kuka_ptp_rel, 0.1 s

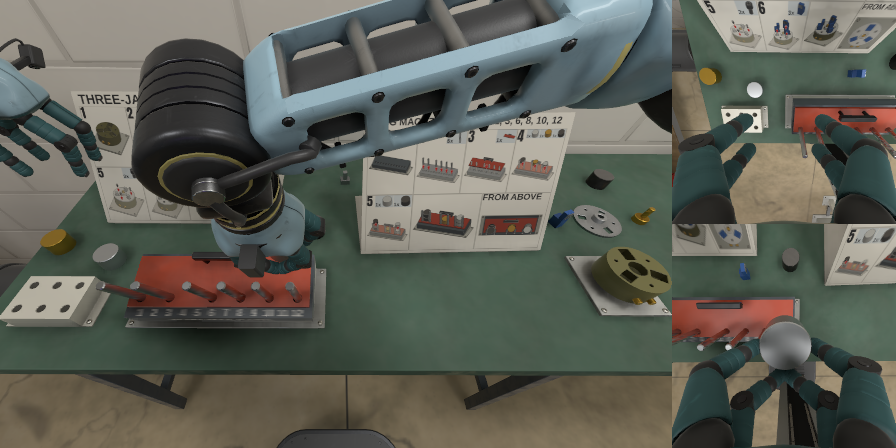R joints 127 4 -94 108 -71 81 11, 332 76 253, 28 0 -96, 0 -100 1, 42, tips 18 -28 130, 19 31 131, -19 5 130, -19 -3 131. L joints 110 67 -87 85 -84 112 -71, 471 414 290, 1 0 -100, 0 -100 0, 64, tips 18 40 131, 19 -40 131, -19 -40 131, -19 40 131. Torso joints 737. Base. Head 0 50. Camera 127 5 553, 64 0 -77, 0 -100 0

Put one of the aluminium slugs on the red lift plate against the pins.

R: PTP_REL {A1 -0.03, A2 0.20, A3 -0.03, A4 0.14, A5 -0.03, A6 -0.04, A7 -0.05}
R: GRIP(27.4)
L: PTP_REL {A1 0.00, A2 -0.14, A3 -0.01, A4 -0.02, A5 0.01, A6 0.02, A7 0.12}
L: GRIP(63.9)
SET_base({forward -9.6, left 7.6, turn_left -0.02})
